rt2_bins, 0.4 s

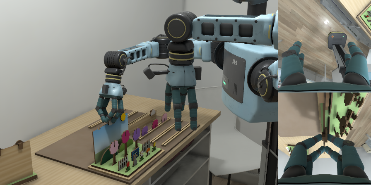R 528 -138 163, 17 32 -93, -79 60 6, 6, tips 19 -11 130, 19 10 130, -19 5 130, -19 -5 130. L 363 305 335, 0 0 -100, 0 -100 0, 112, tips 19 66 131, 19 -66 131, -19 -66 131, -19 66 131. Base. Camera 569 1188 676, -11 -95 -30, -99 12 -1

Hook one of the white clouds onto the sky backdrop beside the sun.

0 126 129 126 127 126 128 255 128 128 128 128 128 128 128 128 128 128 128 128 128 128 128 128 128 128 0 128 128 128 128 128 128 128 128 128 128 128 128 128 128 128
